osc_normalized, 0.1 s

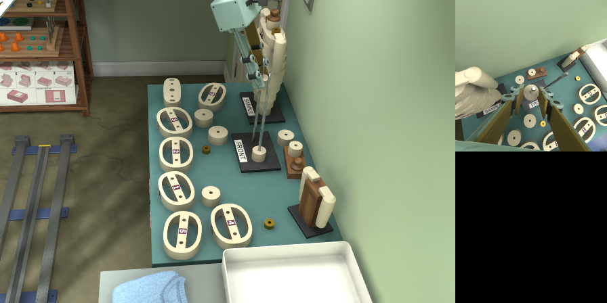R 1035 -105 253, 15 -40 -91, -93 -36 1, 37. Base. Camera 86 -809 1010, 57 48 -66, 68 -73 7

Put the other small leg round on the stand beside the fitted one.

[0.004, 0.000, -0.155, 0.000, 0.000, 0.000, 0.72, 0.000, 0.000, 0.000]
